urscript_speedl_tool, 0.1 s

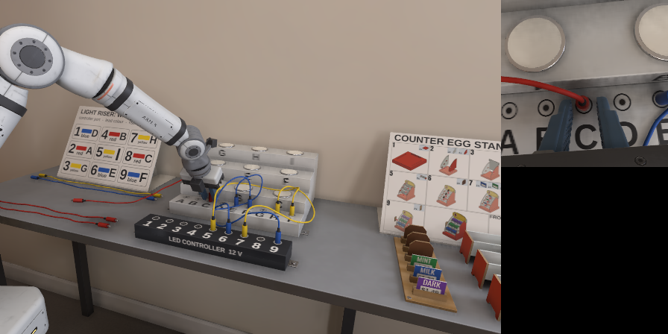R -110 367 903, 16 84 51, 95 1 -32, 24. Base. Camera 427, 1 29 96, 100 -3 0

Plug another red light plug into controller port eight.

speedl(in_tool([-0.009, -0.002, -0.041, 0.00, 0.00, 0.00]), a=5)
rq_move(198)
set_base([0.000, 0.000, 0.00])
